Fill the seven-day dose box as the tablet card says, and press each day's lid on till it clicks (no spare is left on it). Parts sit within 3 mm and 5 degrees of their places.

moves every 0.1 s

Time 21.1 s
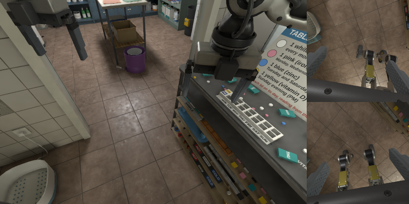C548 R537562314500600500598500482110e601516281 L443544333500600500598500482110e395491280

R501500499 B506500501
B515500500
B526500501
B536500502
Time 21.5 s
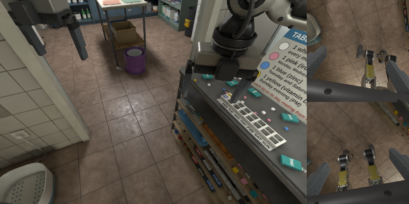C548 R538561314500600500598500482110e601516279 L444544333500600500598500482110e395491278

B545500502
B553500502
B559500502
B563500502
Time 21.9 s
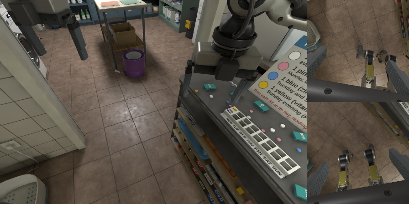C548 R538562313500600500598500482110e601516278 L444544333500600500598500482110e394491276

B565500502
B566500503
B565500503
B562500502
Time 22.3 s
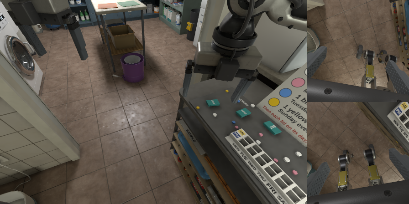C548 R538562313500600500598500482110e601516278 L444544333500600500598500482110e394490276

B557500502
B551500502
B543500502
B534500501
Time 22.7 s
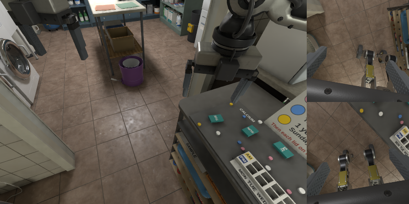C548 R537562313500600500598500482110e601516279 L444544333500600500598500482110e395490278

B524500501
B514500501
B505500499
B500500493
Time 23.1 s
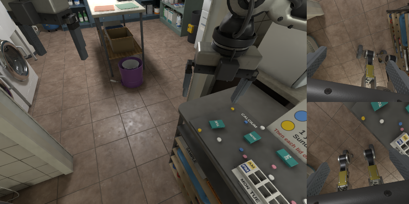C548 R538562313500600500598500482110e601516281 L444544333500600500598500482110e395490280

B499500484
L500500500 B500500474
L501500501 B501500465
R501500500 B501500456
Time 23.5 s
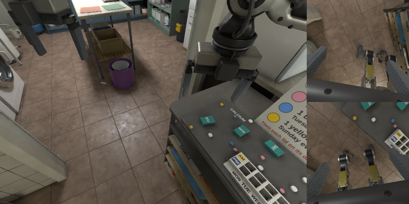C548 R538562313500600500598500482110e600516283 L444544333500600500598500482110e394490278

B500500449
B500500442
B500500435
R501500500 B500501430
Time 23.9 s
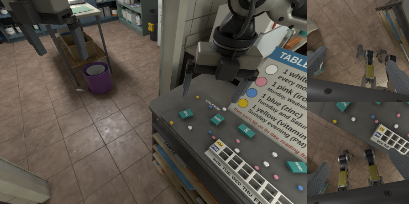C548 R538561313500600500598500482110e600516284 L444544333500600500598500482110e394490277

L501500500 B500501426
B500500423
B500499421
B500500420
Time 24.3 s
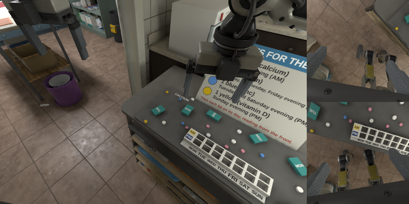C548 R538561313500600500598500482110e600516284 L444544333500600500598500482110e393490277

L500500500 B500500421
B500500422
B501500425
B500500429
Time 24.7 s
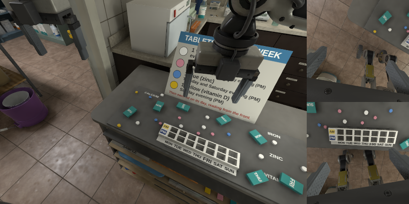C548 R538561313500600500598500482110e600516284 L444544333500600500598500482110e394490277

B500500434
B500500439
B500500446
B500500453
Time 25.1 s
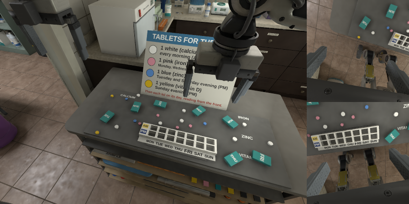C548 R538561313500600500598500482110e600516283 L444544333500600500598500482110e394490278

R499500500 B500500462
L499500500 B500500471
B500500480
B500500489
